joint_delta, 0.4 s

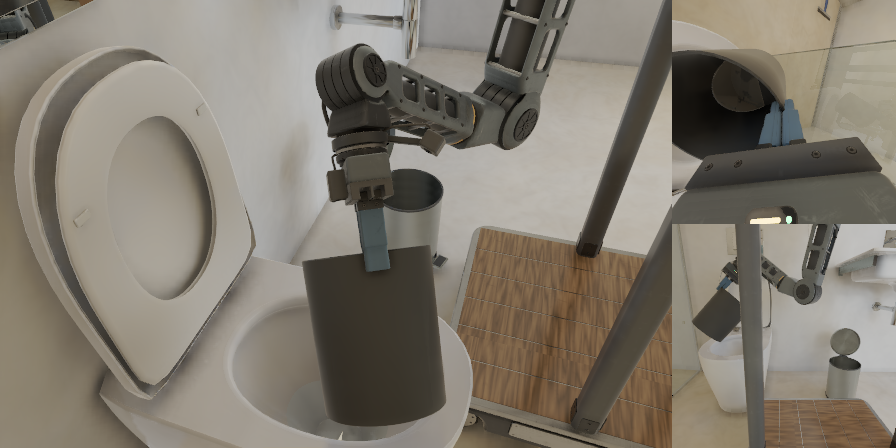R joints -59 6 2 118 37 -98 43, 450 469 695, -32 60 -73, -34 65 68, 6. Torso joints 209. Camera 322 895 1145, 29 -69 -66, -94 -34 -5

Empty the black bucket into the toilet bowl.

R463568517348569566398494
